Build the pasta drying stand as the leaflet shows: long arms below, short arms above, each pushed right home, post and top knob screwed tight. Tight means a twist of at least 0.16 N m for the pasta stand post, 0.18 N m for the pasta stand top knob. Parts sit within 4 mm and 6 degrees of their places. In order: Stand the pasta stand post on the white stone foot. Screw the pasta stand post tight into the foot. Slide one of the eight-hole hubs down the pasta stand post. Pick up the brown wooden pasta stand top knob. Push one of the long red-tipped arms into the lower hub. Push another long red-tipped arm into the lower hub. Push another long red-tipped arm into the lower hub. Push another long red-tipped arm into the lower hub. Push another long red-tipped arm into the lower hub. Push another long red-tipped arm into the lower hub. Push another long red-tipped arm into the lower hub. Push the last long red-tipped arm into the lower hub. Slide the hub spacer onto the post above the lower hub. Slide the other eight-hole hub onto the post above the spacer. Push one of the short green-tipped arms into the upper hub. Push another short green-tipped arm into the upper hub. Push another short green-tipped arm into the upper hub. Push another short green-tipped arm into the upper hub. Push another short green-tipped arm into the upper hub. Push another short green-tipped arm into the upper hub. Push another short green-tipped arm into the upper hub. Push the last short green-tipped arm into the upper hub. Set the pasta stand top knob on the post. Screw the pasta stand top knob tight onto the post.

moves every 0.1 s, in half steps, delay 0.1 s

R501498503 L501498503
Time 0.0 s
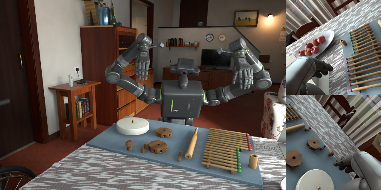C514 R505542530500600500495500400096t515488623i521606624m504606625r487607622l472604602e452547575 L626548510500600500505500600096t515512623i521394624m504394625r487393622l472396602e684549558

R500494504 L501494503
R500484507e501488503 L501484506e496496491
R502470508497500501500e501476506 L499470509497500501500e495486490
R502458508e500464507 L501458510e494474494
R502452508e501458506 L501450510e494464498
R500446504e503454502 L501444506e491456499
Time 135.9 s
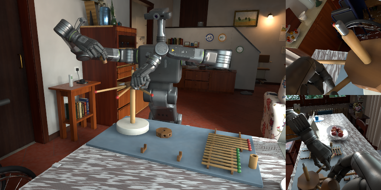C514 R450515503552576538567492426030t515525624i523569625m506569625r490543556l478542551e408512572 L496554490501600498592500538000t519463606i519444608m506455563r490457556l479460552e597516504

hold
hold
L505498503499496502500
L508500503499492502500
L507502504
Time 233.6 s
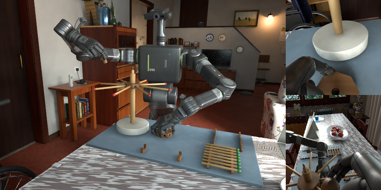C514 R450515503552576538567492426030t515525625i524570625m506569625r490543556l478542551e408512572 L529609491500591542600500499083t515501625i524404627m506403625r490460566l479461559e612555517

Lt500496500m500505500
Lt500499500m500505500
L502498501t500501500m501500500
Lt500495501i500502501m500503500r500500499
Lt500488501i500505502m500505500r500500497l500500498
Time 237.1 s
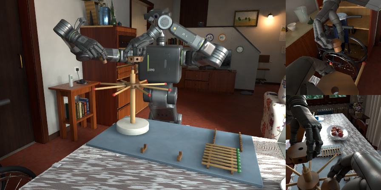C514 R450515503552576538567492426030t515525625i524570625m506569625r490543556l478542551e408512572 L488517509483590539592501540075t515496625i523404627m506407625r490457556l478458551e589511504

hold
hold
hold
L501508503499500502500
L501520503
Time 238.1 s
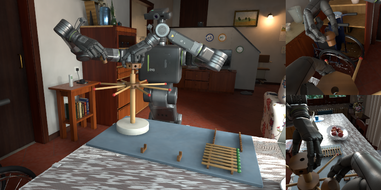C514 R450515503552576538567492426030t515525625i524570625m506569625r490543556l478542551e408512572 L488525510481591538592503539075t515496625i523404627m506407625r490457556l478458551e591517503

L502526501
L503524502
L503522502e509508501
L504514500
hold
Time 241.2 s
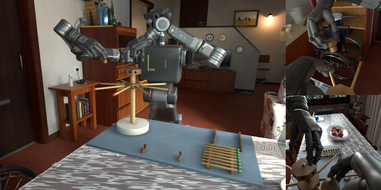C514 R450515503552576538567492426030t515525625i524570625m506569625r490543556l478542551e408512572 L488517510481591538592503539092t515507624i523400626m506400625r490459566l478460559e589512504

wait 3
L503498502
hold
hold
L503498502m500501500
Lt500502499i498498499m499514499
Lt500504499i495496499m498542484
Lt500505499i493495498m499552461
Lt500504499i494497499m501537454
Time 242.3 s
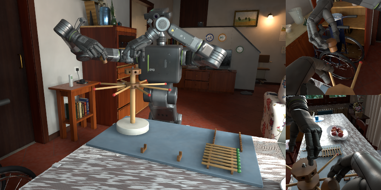C514 R450515503552576538567492426030t515525625i524570625m506569625r490543556l478542551e408512572 L488517510481591538592503539077t515510623i519396624m505441608r490459566l478460559e589512504

Lm502515466
hold
hold
hold
L519482496498500503500t500489501i500505501
L540470485496500507500t500485501i500510501
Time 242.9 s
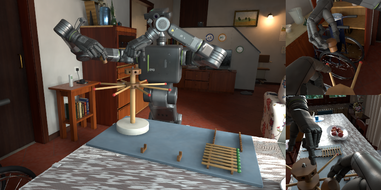C514 R450515503552576538567492426030t515525625i524570625m506569625r490543556l478542551e408512572 L489517509481591538592503539069t515510623i515396624m507456574r490459566l478460559e590512504

L576484466489500514500t500485498i500512501
L605516451485498519500t500488492i500513495e614546518
L620546439486494522500t500487484i499513488
L619558436486492522500t500490485i500513483
L610570435487488517500t501490490i501510488
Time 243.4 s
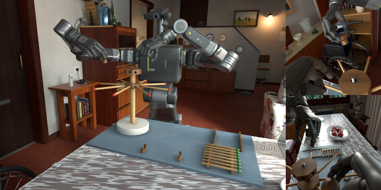C514 R450514503552576538567492426030t515525625i524570625m506569625r490543556l478542551e408512572 L509520499468590529590519540036t516487613i515417617m507456574r490459566l478460559e615523509

L606574434486484515500t501489496i502510494
L601580434488480511500t501489499i501510499
L599582437489478510500t501490500i501512500
L598588439490474505500i501505500e581520570
L594588441490470501500i501505500
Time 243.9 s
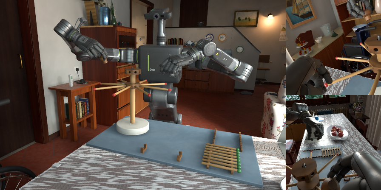C514 R450515503552576538567492426030t515525625i524570625m506569625r490543556l478542551e408512572 L534539482455588513580534550012t517472607i517434608m507456574r490459566l478460559e639535526

L593590443489466495500t500503500
L591592446490464494500t500501500i500502500
L590594451489464491500t500499500
L591596454489462488500t500499499i500502499r500500499
L591596458490462486500t500498500i500500499
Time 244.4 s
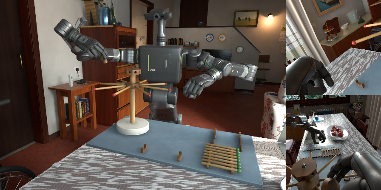C514 R450514503552576538567492426030t515525625i524570625m506569625r490543556l478542551e408512572 L556562467458590492564536568009t517471607i518437608m507456574r490459566l478460559e651535540

L588602461491460485500t500499500
L586602465489462484500i500499500
L586606469488464481500r500500501
L581608473490466482500
L571610478491468485500
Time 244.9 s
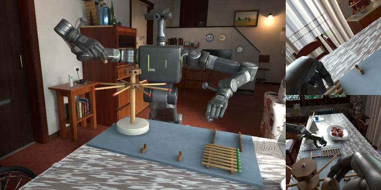C514 R450514503552576538567492426030t515525625i524570625m506569625r490543556l478542551e408512572 L579587457476593474545535582008t517469607i518437607m507456574r490459566l478460559e654537547

L552596486493478488500
L531572492495488492500
L515538495
L504516500499498497500
hold
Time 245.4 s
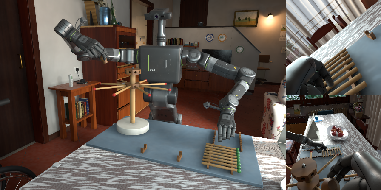C514 R451515503552576538567492426030t515525625i524570625m506569625r490543556l478542551e408512572 L588606454486594468536535586008t517469607i518437607m507456574r490459566l478460559e653545548

hold
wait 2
L499496502
L497496501
L494494501
hold
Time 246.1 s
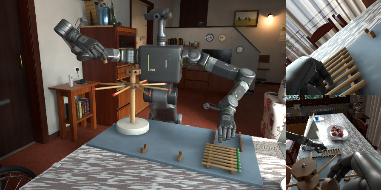C514 R450515503552576538567492426030t515525625i524570625m506569625r490543556l478542551e408512571 L588606454486594468536535586008t517469607i518437607m507456574r490459566l478460559e652546548

Rt502511498i498494499
hold
hold
L501514503
L502528504500498500500t500497498i500502499m500500499r500500499
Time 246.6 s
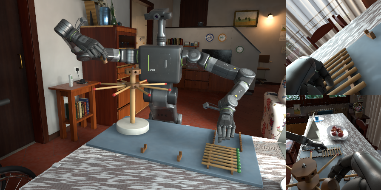C514 R451514503552576538567492426030t516525625i523570625m506569625r490543556l478542551e408512572 L588606454486594468536535586008t517469607i518437607m507456574r490459566l478460559e652546548

L502534504t500498500i500502501m499500500
L501528503t500498500i500501500
Rt500512498m501495499 L501516503t501496499i501504499m500500498r500500498l501500498
Lt500501500i500501500m500500501r500501500l501501500
Lt500499499i500503500m500500499r500500499l501500500
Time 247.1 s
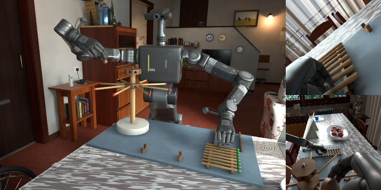C514 R450514503552576538567492426030t516525625i523570625m507569625r490543556l478542551e408512571 L588612454487594468536535587002t518465605i519440607m506457573r490459565l479460558e651550548

L499500502t499502501i499498501m500500501r500500501l500500502
Lt500501501l500500501
Li499497502r500500501
Lt500496500i500503501
hold
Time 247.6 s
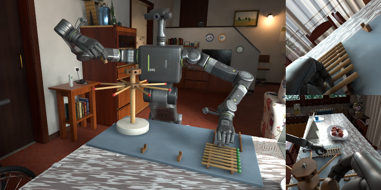C514 R450514503552576538567492426030t516525625i523570625m507569626r490543556l478542551e408512571 L588612455487594467535535587003t518466606i518440607m506457574r490460566l479461560e651550548

Lt500496500i501504500
Rt499512497i500494499 Lt500502500i500501500
Lt500500499i500502499r500500499l500500499
Lt501497497i501504498m500500497r500500497l500500497
Lt501494497i501505498l501500497
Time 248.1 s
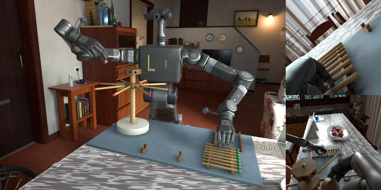C514 R450514503552576538567492426030t515525625i524570625m507570626r490543556l478542551e408512571 L588612454487594467535535587000t517465606i518443607m506457574r490460565l479461559e651550548

Li501504498m500500497r500500497
Lt500495498i500505498m500500497r500500497l501499498
Lm500500497l500500498
Rt502512497m499494498 Li501505498m500500497r500500497l500500498
Lt501495498m500500497r500500497l500500498
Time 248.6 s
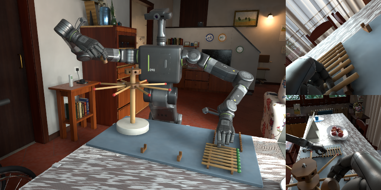C514 R450514503552576538567492426030t515525625i524569625m507570626r490543556l478542551e408512571 L588612454487594467535535587000t518464605i519443607m506457568r490460561l479461555e651550548

L500488500
L499468502m500500497r500499498l500499498
L495438504
L487414509501502498500
L471394515504506498500m500499498r500499499l500499499
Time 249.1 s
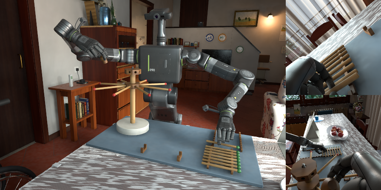C514 R451515503552576538567492426030t516525625i524570625m506569626r490543556l478542551e408512572 L587602455487594468536535587000t518464606i519444607m506457564r490459558l479460552e653544548

L456384521509508496500
L443380530513508494500
L433380535513508494500m500499500r499499499l500499499e489472469
L428384539513510494500
L425388540514508492500
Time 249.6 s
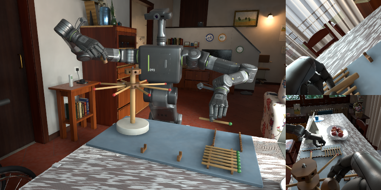C514 R450514503552576538567492426030t516525625i524570625m506569626r490543556l478542551e408512571 L575577461489596476542526587000t518464606i519444607m506455563r490458557l478458551e652536542

L420390544514508492500
L418396547513506491500
L413400551513504491500
L411404555514500490500
L409410558513498491500
